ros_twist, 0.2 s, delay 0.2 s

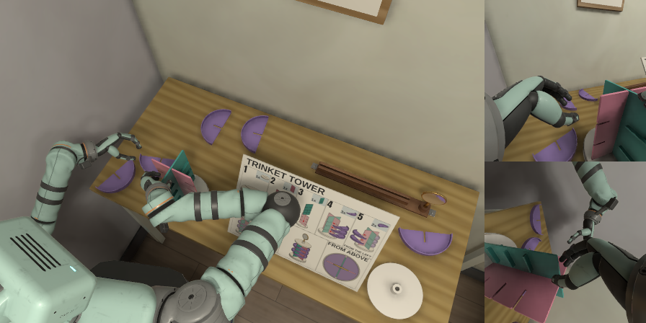R 402 -20 239, 63 -17 -76, 31 95 4, 27, tips 12 20 104, 19 59 105, 5 59 105. L 491 96 222, -4 -75 -66, -94 25 -23, 25, tips 13 -20 105, 20 -58 105, 5 -58 105. Base. Camera 1 -376 1222, 44 12 -89, 14 -99 -6

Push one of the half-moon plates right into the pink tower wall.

right_twist: {linear: {x: 0.000, y: 0.000, z: 0.000}, angular: {x: 0.00, y: 0.00, z: 0.00}}
right_gripper: {position: 0.026}
right_thumb: {thumb_x: 0.000, thumb_y: 0.000, thumb_z: 0.000}
right_index: {index_x: 0.000, index_y: 0.000, index_z: 0.000}
right_middle: {middle_x: 0.000, middle_y: 0.000, middle_z: 0.000}
left_twist: {linear: {x: 0.037, y: 0.035, z: -0.087}, angular: {x: 0.54, y: -0.34, z: 0.04}}
left_gripper: {position: 0.025}
left_thumb: {thumb_x: 0.000, thumb_y: 0.000, thumb_z: 0.000}
left_index: {index_x: 0.000, index_y: 0.000, index_z: 0.000}
left_middle: {middle_x: 0.000, middle_y: 0.000, middle_z: 0.000}
cmd_vel: {linear: {x: 0.000, y: 0.000}, angular: {z: 0.00}}
